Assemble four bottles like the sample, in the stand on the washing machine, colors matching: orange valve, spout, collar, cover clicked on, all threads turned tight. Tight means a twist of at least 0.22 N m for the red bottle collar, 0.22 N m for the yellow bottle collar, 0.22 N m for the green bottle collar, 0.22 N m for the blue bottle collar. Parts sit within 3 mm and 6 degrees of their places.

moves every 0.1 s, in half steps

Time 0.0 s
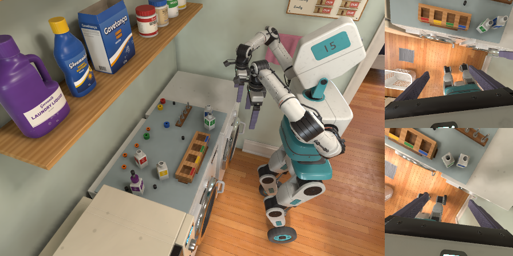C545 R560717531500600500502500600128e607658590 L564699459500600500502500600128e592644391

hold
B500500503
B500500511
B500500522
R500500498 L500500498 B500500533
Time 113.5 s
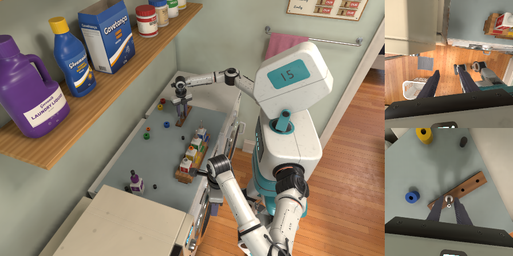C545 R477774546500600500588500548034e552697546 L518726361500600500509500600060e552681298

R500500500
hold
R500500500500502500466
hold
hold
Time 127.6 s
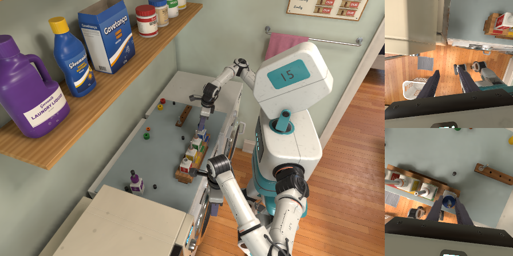C545 R507747493483598503513500599037e562685552 L518726361500600500509500600060e552681298

hold
R500502500
hold
hold
hold
R502500499499500498500
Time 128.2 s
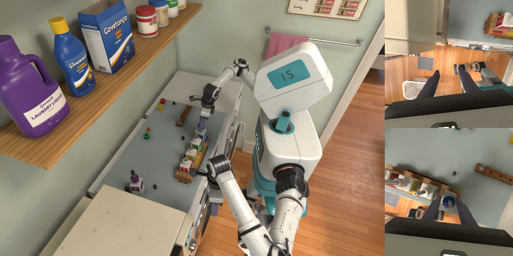C545 R507748493483598503513500599050e562686552 L518726361500600500509500600060e552681298

R502500499497500490500
R502498499498500481500
R501500497498500479500
R502502499497500479483e480490485
R503500501498500487500
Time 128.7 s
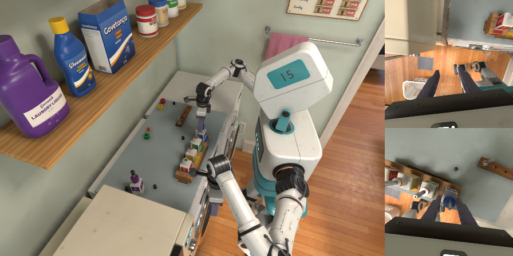C545 R507748492498600500513500599050e558684549 L518726361500600500509500600060e552681298

hold
hold
hold
hold
R500500500500508500500
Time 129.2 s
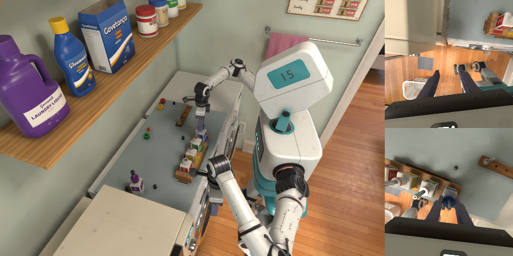C545 R507748493500600500513500599037e557684548 L518726361500600500509500600060e552681298

R500502500500546500500
R500502500500586500500
R500502500500604500500
R500502500500608500500e501490497
R500502500500608500500
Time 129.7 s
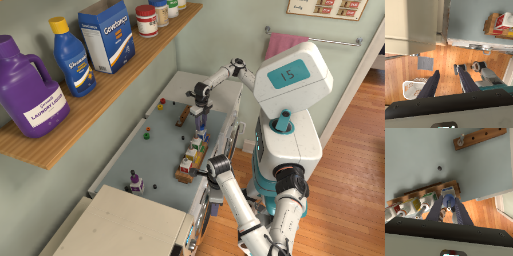C545 R507748493500600500571500570037e557683548 L518726361500600500509500600060e552681298

R500502500500606500500
R500502500500606500500
R500502500500608500500e502490499
R498502501500608500500
R500502500500608500500
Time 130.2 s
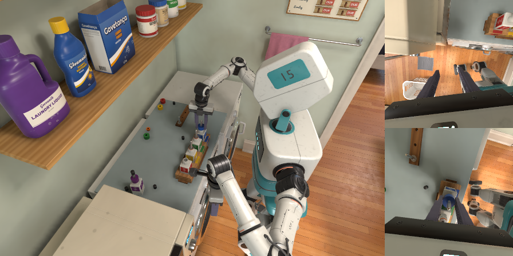C545 R507748493500600500597500475037e558681548 L518726361500600500509500600060e552680298

R500502500500608500500e504490500
R500502500500606500500
R497502499500606500500
R497502499500608500500
R500502500501608502500e504488498
